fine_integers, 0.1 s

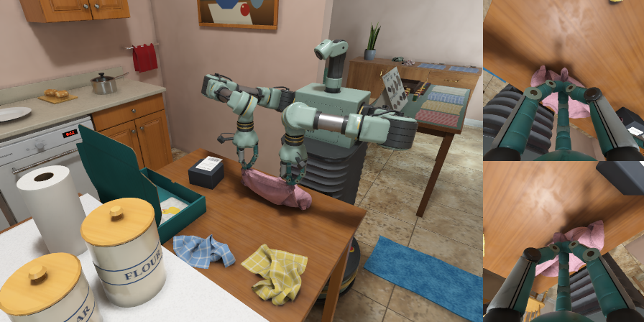R 466 -137 159, 0 0 -100, -97 -26 0, 0, tips 0 -7 147, 6 0 147, -8 6 148. L 462 56 160, 0 0 -100, 97 -26 0, 0, tips 0 4 147, 6 -4 147, -8 -5 147. Base. Camera 1211 426 710, -68 -54 -50, -61 79 -1
46563,-13680,15882,-24920,19084,59,0,0,-705,14710,557,40,14662,-816,571,14803,46176,5569,15968,-24903,-19108,17,0,0,411,14656,645,-390,14680,-766,-503,14661,0,0,0

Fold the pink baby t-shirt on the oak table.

49040,-13672,13646,-24899,19066,21,4672,0,2420,12368,-3007,-1738,11136,3076,-1744,11036,48686,5580,13743,-24923,-19118,-24,4481,0,-2602,12358,-2852,1663,11180,2789,1607,11279,12,-8,-1
